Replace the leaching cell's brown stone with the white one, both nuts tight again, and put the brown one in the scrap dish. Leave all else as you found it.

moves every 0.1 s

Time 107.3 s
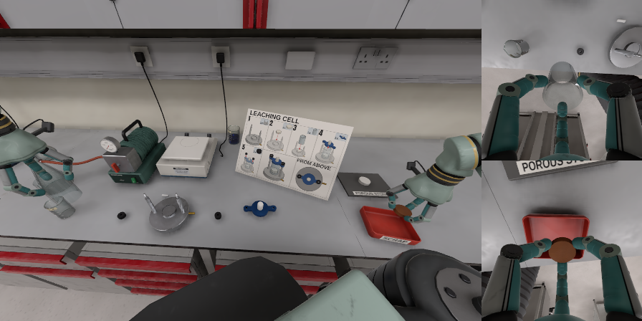C540 R634613322500600500575500434038t500473646i525513646m477514645e639554252 L373579326500600500587500549053t500536646i529484646m469484646e373527256 E476540

hold
R497498498i485491494m513492495
hold
hold
hold
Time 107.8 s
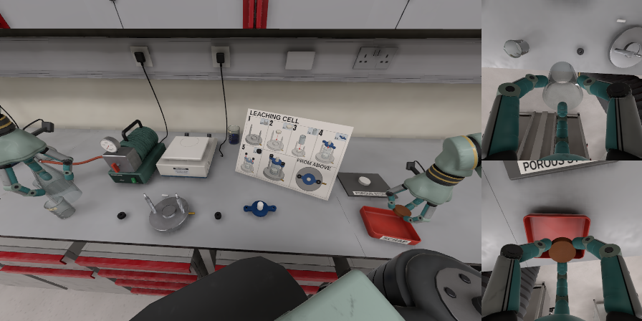C540 R633613322500600500575500433038t500473646i525513646m477514646e640554252 L373579326500600500587500549053t500536646i529484646m469484646e373527256 E476540

hold
R498503499
R496509499500501500500i485492494m513491494
R493519499e500511503 Le501500501
R492527500500502500500e500514503
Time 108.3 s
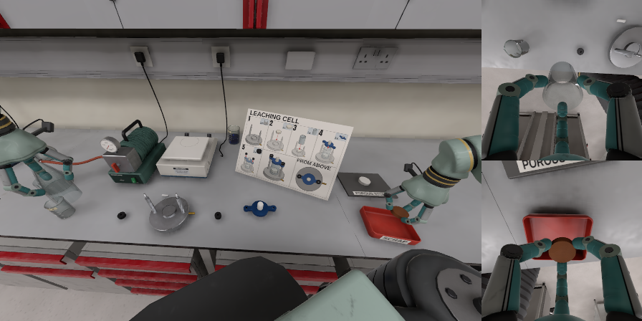C540 R632616322500600500574500433038t500473646i524513646m477514646e640555252 L373579326500600500587500549053t500536646i529484646m469484646e373527256 E476540

R493532499e499517505
R495533499e499515505
R497529499e499512504
R499524499e500508502
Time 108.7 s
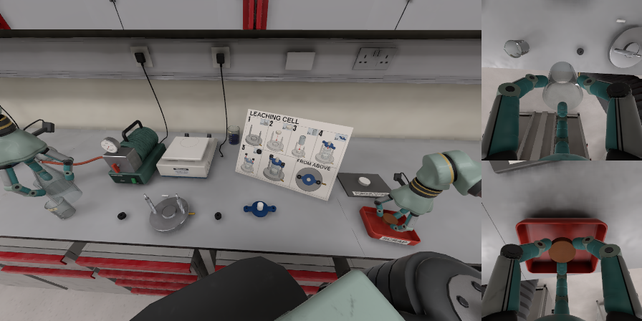C540 R630628322500600499573499432038t500473646i524513646m477514646e639561253 L373580326500600500587500549053t500536646i529484646m469484646e373527255 E476540

R499517499
R499510499t500509497i489494496m510494496
Rt500503499i496498499m504498499
R500500498t500499500i501500500m499500500
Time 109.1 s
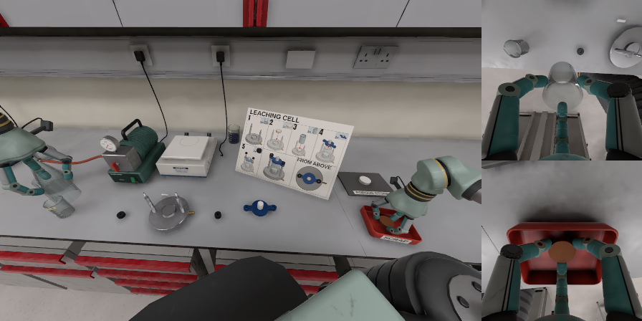C540 R630631322500600500573500432039t500473646i525514646m476514646e639561253 L373578326500600500587500549053t500536646i529484646m469484646e373526256 E476540

R500498498t500498500i502501500m498501500
R500497498t500497500i503501500m497501500
R500491499t500497500i502501500m498501500
R500482499t500497500
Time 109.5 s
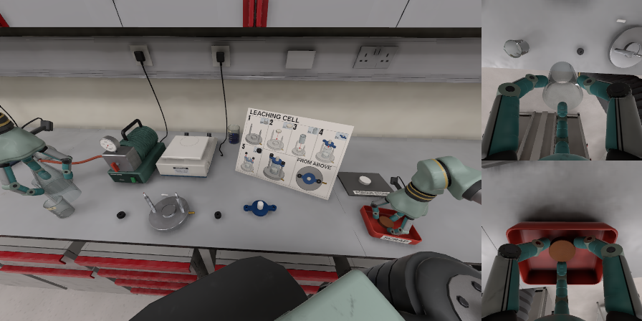C540 R630631322500600500573500432045t500470646i527515646m474515646e639560253 L373578326500600500587500549053t500536646i529484646m469484646e373526256 E476540

R500468500i501501500m498501500
R500456503t500496500i503503500m496502500
R502450514t500494500i505504500m495503500e500485515
R504452529500501500500
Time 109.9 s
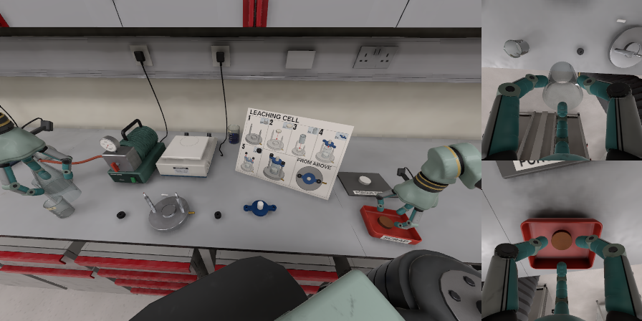C540 R631619324500600500573500432053t500465646i530517646m470517646e640556254 L373578326500600500587500549053t500536646i529484646m469484646e373526256 E476540

R508462549500502500500m497502500
R511475564500504500500
R513489574500507500500
R514498577500509500500
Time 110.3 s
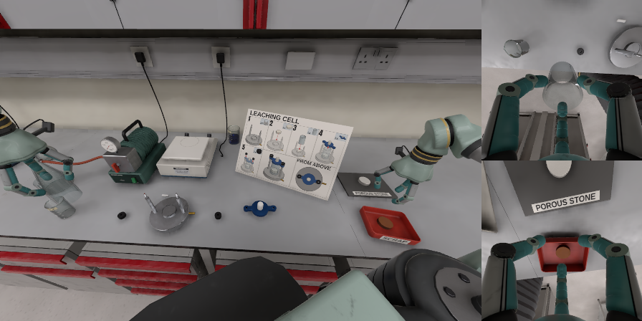C540 R634610342500600499571500429059t500462646i533519646m467519646e638553272 L373579326500600500587500549053t500536646i529484646m469484646e373527256 E476540

R513507575501509500500
R512514568501507499500
R509517553
R507516537
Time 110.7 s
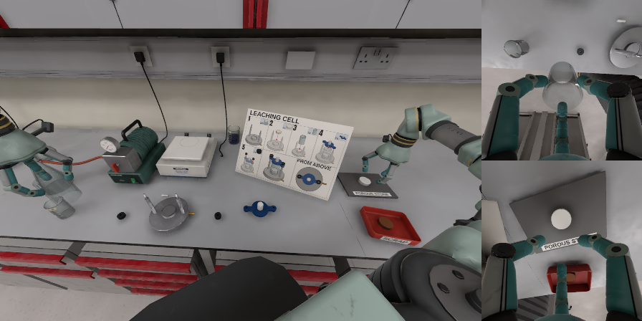C540 R639614365499600499564500423060t500462646i533519646m467519646e630554294 L373579326500600500587500549053t500536646i529484646m469484646e373527255 E476540

R504510520501501499500 Lt499487496i488509495m515509494
R503504508
hold
hold
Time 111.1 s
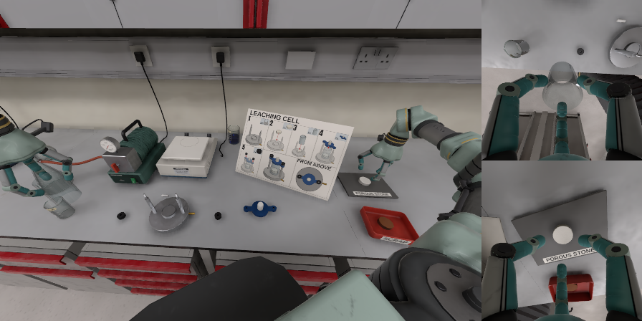C540 R640617370500600500564500423060t500462646i533519646m467519646e627554300 L373579326500600500587500549053t500536646i530484646m470483646e373527255 E476540

hold
hold
R499503499t500501500i498499500m502499500
R500509500t500506499i492496498m507496499
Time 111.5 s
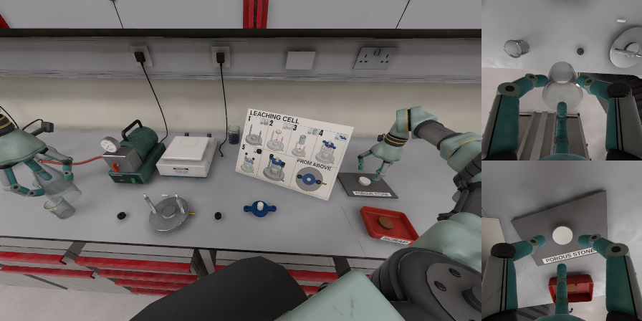C540 R640618370500600500564500423058t500463646i532519646m468519646e627555300 L373579326500600500587500549053t500536646i530484646m470483646e373527255 E476540

R501519500t500502500i498499500m502499500
R502526501t500507499i492495498m508495498
R501528501t500499501i502501501m498501501 Lm514510495
R501525500
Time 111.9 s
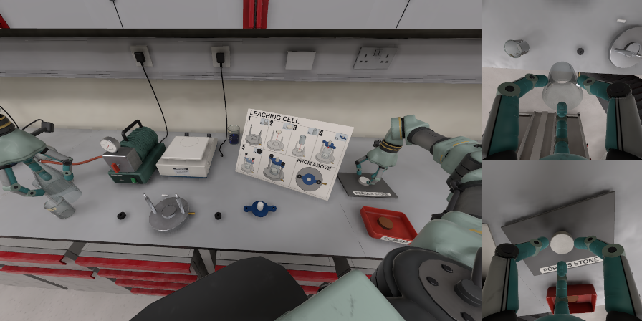C540 R641626371500600500564500423048t500467646i527516646m472516646e625556302 L373579326500600500587500549053t500536646i530484646m470483646e373527255 E476540

R500517499
R500510499t500504500i497498500m503498500
R500505499t500505500i496498500
R499502499t500505500i496498500
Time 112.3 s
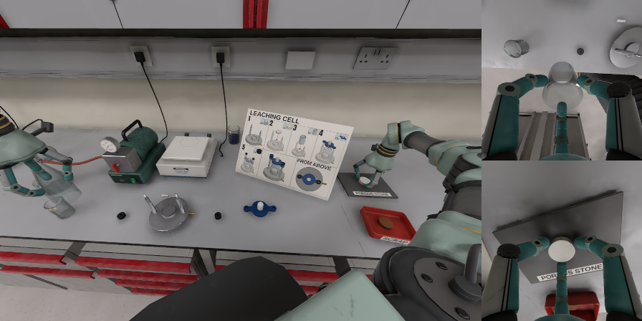C540 R641630371500600500564500423045t500470647i527516646m473515646e625557303 L373579326500600500587500549053t500536646i530484646m470483646e373527255 E476540

Rt500505500i496498500m504498500
R499499498t500502499i498499499
Rt500507498i492495498m508496498 Li487507496m513511495
R500498498t500511496i487492495m514492495
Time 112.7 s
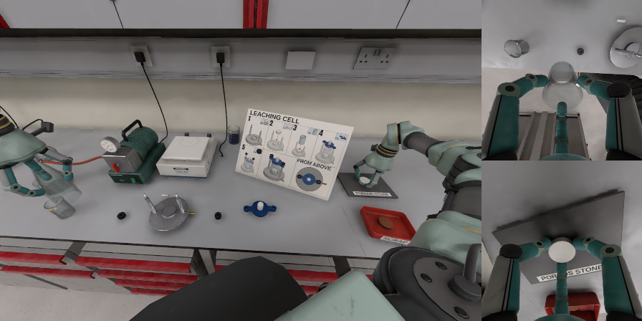C540 R641631371500600500564500423039t500473646i524514646m476514646e625557303 L373579326500600500587500549053t500536646i530484646m470484646e373527255 E476540

R500494498t500513495i484491493m516491492
R499487497m515491493
R497474490
R494463481
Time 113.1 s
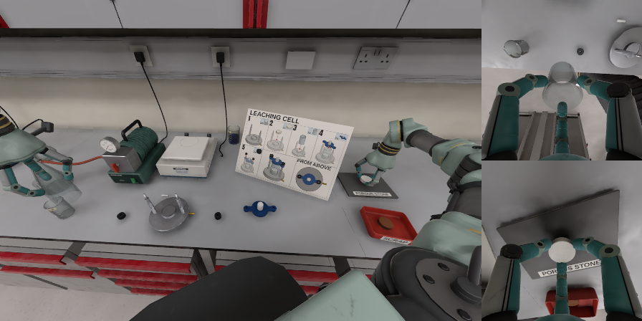C540 R640626370500600500564500423038t500473646i523514646m477514646e626557302 L373579326500600500587500549053t500536646i530484646m470484646e373527255 E476540

R489454466
R481452453
R470457445500499500500e524495447 Le502501505
R458465442500498500500e520499450
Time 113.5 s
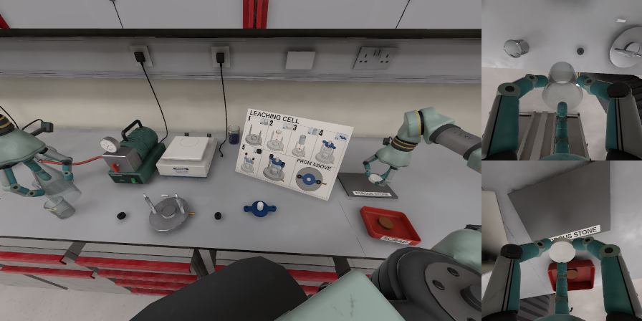C540 R634612356500600501564500423038t500473646i523514646m477514646e633553287 L373579326500600500587500549053t500536646i530484646m470484646e373527255 E476540

R446475443499497500500e514502457
R437481445499496501500e510502466
R432485447499495501500e507502474
R430486448499495501500e504502483
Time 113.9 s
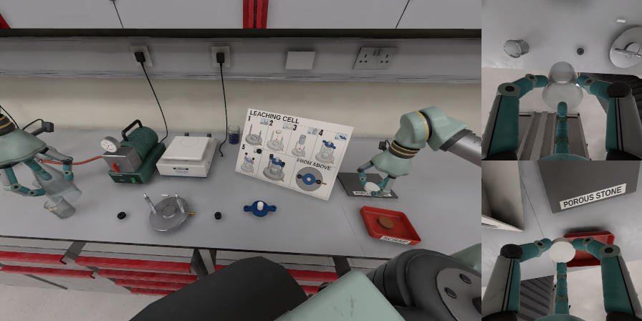C540 R614606339500600501568500426038t500473646i523514646m477514646e637553273 L373579326500600500587500549053t500536646i530484646m470484646e373527255 E476540

R428487455499494501500e501501498
R425488464499494501500e496501516
R421489478499492501500e490499539
R417490491499490501500e482498559
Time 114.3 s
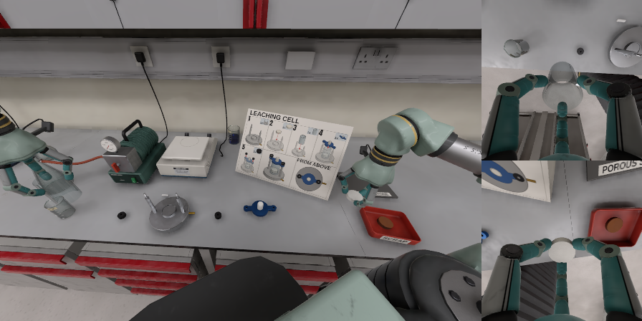C540 R590602329500600501573500431038t500473646i523514646m477514646e637554275 L373579326500600500587500549053t500536646i530484646m470484646e373527256 E476540

R414491500499489500500
R413491504499489500500
R413491505500489500500
R414491505500489501500
